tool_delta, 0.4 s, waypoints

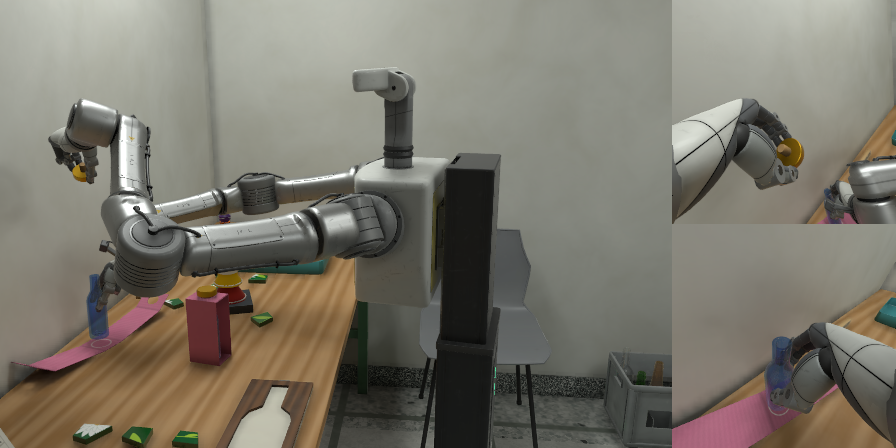R -607 599 1510, -47 86 -20, -39 0 92, 36, tips 14 22 134, 26 75 135, 8 76 135, -11 47 60. L -554 236 1369, -13 84 53, 75 43 -50, 39, tips 14 -21 134, 26 -77 136, 7 -76 135, -11 -47 60. Base. Camera 1494, 0 26 97, 100 1 0

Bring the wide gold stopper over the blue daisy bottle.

R489501518501497500485t498538487i497479494m499483493r500499500 L500500500500500500485t501471493i498516496m500514495r500500500 B500500500
